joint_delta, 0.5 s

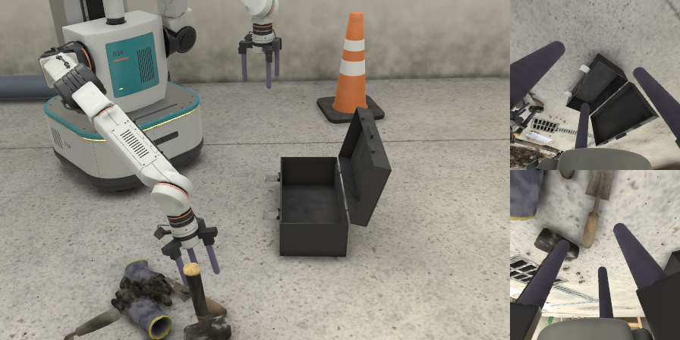R joints 103 18 24 50 -15 -53 -50, 827 -309 109, 22 7 -97, -91 38 -18, 78. L joints 170 -14 -12 115 37 -68 -1, 499 268 399, 0 0 -100, 0 100 0, 116. Torso joints 13. Camera 1681 -910 1023, -62 59 -51, 70 71 -3

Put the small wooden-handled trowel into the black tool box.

R465491507462506499490500
